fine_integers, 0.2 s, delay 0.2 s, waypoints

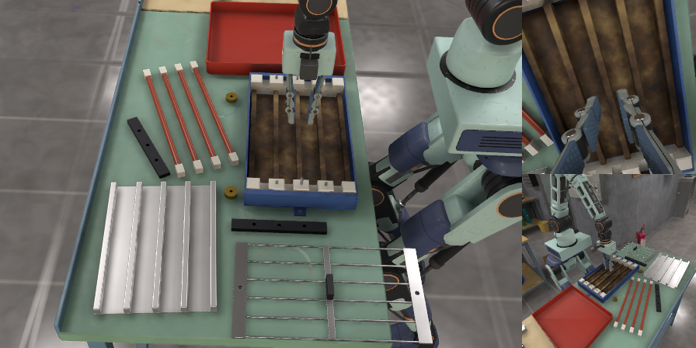R 378 52 79, 0 0 -100, -100 0 0, 25. Base. Camera 476 982 941, -2 -66 -75, -100 -2 4
37752,5177,7920,-22250,22177,67,2516,0,0,0

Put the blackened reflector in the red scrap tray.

37783,5182,2858,-22296,22084,-30,2516,35,-29,5
